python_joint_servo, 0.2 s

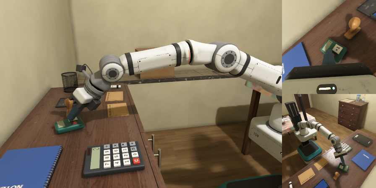R joints -2 61 38 -15 42 -136, 943 -11 52, 65 -15 -75, -48 -84 -25, 0. Torso joints 302. Camera 809 625 346, -16 -93 -34, -98 17 -2
arm.servo_j([-0.029, 1.056, 0.663, -0.254, 0.725, -2.374])
arm.gripper.move(0.000)
torso.move(0.302)

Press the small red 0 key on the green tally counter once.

arm.servo_j([-0.030, 1.052, 0.675, -0.256, 0.718, -2.370])
